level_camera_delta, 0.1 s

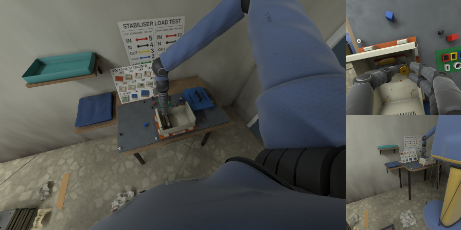R -60 671 539, 0 100 0, -4 0 100, 29, tips 0 -26 176, 15 25 178, -15 25 178. Base. Head -17 53. Camera 1571, 0 80 60, 100 0 0

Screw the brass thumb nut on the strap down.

R500500500500501500491t500504500i500495500m500496500
